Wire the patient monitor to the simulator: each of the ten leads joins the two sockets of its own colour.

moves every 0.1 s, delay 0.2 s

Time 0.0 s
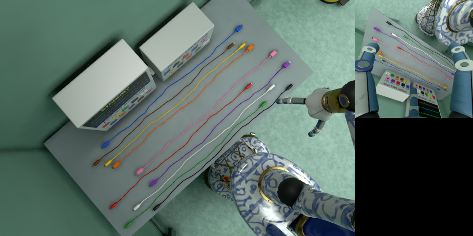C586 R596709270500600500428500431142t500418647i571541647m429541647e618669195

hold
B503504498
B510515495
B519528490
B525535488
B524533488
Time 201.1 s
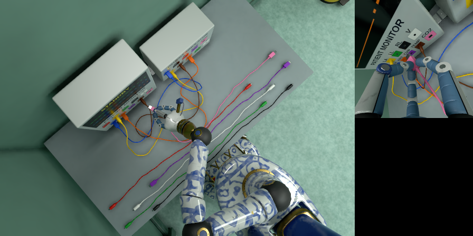C586 R476779275433559544552580471010t500491643i514504645m485503646e511714171

R501528522501512500500e487527507
R495541517500506500500e483539510
R492543512e485539511
R493537508e489533509
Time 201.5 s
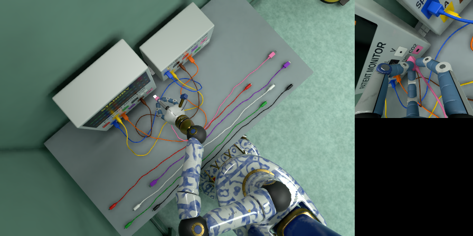C586 R479788287445559559545581461010t500491643i514504645m485503646e508719173

R495527505
R496518504
R498509502
hold
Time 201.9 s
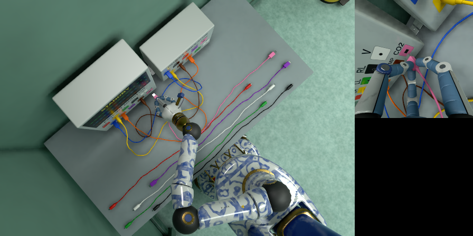C586 R476801291446559560544580461010t500491643i514504645m485503646e503733177

Rt500501500
R500500500
Rt500503499i486496494m514497494
R499500500500501500500t500508496i480492489m521494489
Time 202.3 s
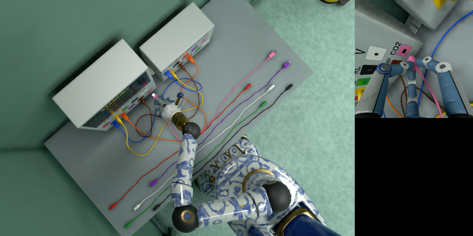C586 R476803291446559560544580461010t500491643i514504645m485503646e503735178

R497499500499503500500t500509495i478492488m522493488
R496499501i478492487m522493487
R496499502499502500500t500507496
R496499503499501500500m522494487
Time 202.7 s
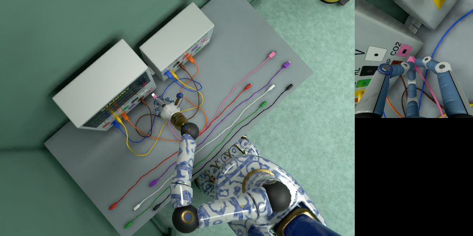C586 R475803291447560560543580459008t500493642i514504645m486502645e503734178

R496499504
R497500504
R497500504
R497500504
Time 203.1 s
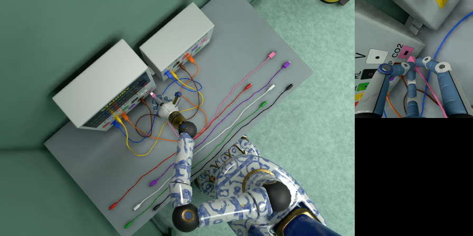C586 R474803292448560560543580458008t500494642i514504645m486502645e503733179

R496500505
R496500505
R497500504
R497500503
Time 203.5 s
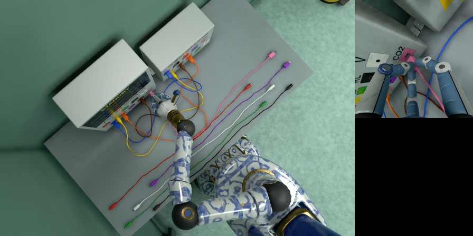C586 R472803294448560560543580458008t500494642i514504645m486502645e502733181

R497500504t500506497i477492487
R496500504
R496500504m523494487
R496501505t500505497
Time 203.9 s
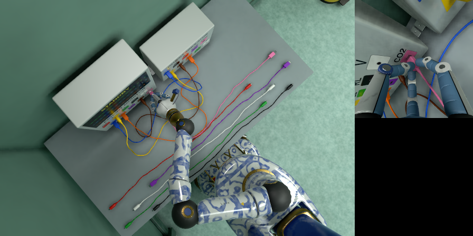C586 R471803295448560560543580458007t500494642i514504645m486503645e502733182

R496501506i478492487m522494487e499504503
R496501505
Rt500504498
hold
